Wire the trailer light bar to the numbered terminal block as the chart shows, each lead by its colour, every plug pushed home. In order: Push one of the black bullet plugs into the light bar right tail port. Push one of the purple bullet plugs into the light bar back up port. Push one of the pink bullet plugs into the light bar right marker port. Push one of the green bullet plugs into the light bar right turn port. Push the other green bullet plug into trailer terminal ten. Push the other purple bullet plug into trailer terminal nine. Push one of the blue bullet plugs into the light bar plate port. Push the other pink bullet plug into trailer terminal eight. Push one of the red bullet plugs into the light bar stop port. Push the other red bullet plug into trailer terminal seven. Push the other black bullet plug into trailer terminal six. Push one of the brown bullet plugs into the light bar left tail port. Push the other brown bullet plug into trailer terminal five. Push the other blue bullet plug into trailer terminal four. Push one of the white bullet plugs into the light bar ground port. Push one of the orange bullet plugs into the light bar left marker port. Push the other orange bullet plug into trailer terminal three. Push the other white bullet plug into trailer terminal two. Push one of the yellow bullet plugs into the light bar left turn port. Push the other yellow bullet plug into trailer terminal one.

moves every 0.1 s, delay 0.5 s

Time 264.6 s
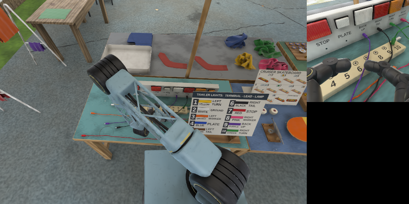C557 R515739392547541578582514444023t500475658i530622659m500522660r470621660e461600344 E498557

R436498487477501529500e550462522
R440498490475505529500e551472526
R441500490472508529500e547483528
R441502491470513527500e536495527
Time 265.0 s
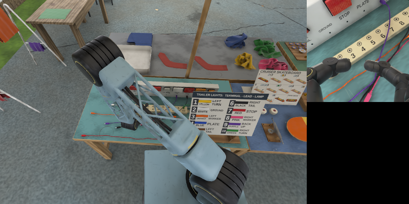C557 R487737385528570566577525441023t500475658i530622659m500522660r470621660e462576334 E498557

R443505491469516523500
R443508490470519519500
R442511490471522515500
R445513490476520511500
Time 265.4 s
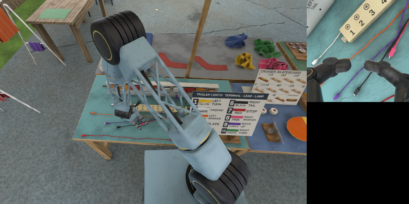C557 R461737379500591541562532428023t500475658i530622659m500522660r470622660e479561341 E498557

R448513490484515508500
R464510493491510506500
R482505497
hold
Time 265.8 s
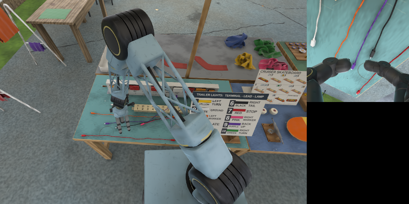C557 R437740373478597505534513407023t500475658i530622659m500522660r470622660e484562346 E498557

hold
hold
hold
R501518502
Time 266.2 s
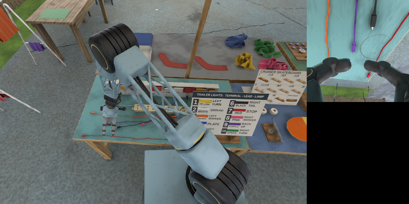C557 R419743369468594491515495401023t500475658i530622659m500522660r470622660e473571343 E498557

R500535503500499501500
R500547504
R499543504500499501500
R496533501500499500500
